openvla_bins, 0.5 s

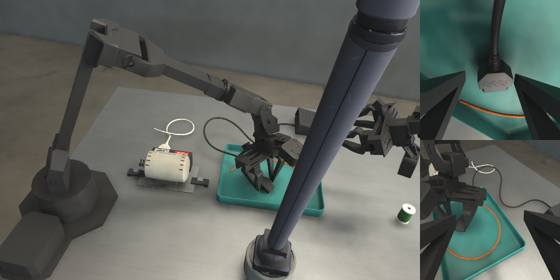R 285 -22 756, -75 4 67, 55 -53 65, 66. L 136 105 846, 14 87 48, 76 -40 51, 48. Camera 1503, 3 -76 -65

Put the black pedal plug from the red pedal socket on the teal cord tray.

128 128 128 128 128 128 255 129 91 95 147 147 85 255
